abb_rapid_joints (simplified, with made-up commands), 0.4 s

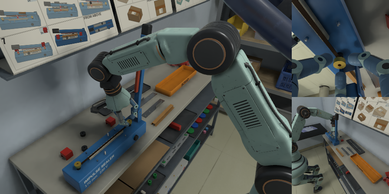R joints -7 22 85 -16 73 71, 480 2 938, -14 -25 -96, 55 -83 14, 27, tips 0 -22 146, 19 11 146, -18 11 146. Torso joints 165. Base. Camera 51 494 1489, 47 -68 -57, -82 -58 1
MoveAbsJ [-7.3,21.5,85.3,-15.7,72.7,71.0], v10, fine, tool0;
g_MoveTo 26.6;
Set_thumb [0.0,-21.5,146.5];
Set_index [18.8,10.7,146.4];
Set_middle [-17.9,10.7,146.1];
Set_torso [165.2];
Set_base [0.0,0.0,0.0];

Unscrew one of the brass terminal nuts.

MoveAbsJ [-2.0,26.5,77.2,-4.9,81.4,105.2], v150, fine, tool0;
g_MoveTo 26.5;
Set_thumb [0.0,-21.6,146.5];
Set_index [18.9,10.9,146.4];
Set_middle [-18.3,10.6,146.0];
Set_base [-0.1,0.0,0.0];
